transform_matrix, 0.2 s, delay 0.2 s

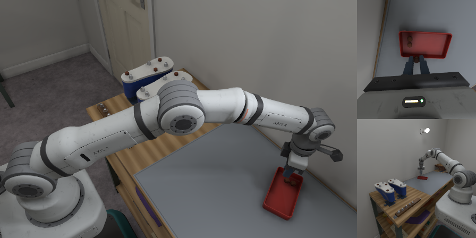R 703 -327 98, 0 0 -100, -85 -52 0, 16. Base. Camera 148 -484 810, 40 55 -73, 82 -57 2
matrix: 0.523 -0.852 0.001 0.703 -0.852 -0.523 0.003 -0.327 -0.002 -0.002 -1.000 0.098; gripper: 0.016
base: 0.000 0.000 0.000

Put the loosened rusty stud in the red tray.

matrix: 0.505 -0.863 0.011 0.711 -0.863 -0.505 -0.006 -0.368 0.011 -0.006 -1.000 0.074; gripper: 0.000
